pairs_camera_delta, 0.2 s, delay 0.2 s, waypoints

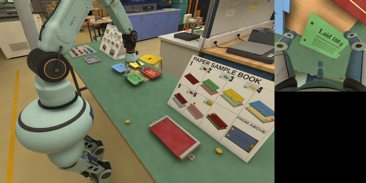R -41 -139 990, 2 81 58, 54 48 -69, 135, tips 0 -76 146, 65 38 147, -65 38 147. Base. Camera 527, -2 -82 -58

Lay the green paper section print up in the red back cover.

position x=+2 y=+2 z=+4 rotation rx=+0.4 ry=-0.6 rz=-0.3 grip=+1 thumb thumb_x=+0 thumb_y=+0 thumb_z=+0 index index_x=+0 index_y=+0 index_z=+0 middle middle_x=+0 middle_y=+0 middle_z=+0 | base forward=-1 left=+0 turn_left=+0.0
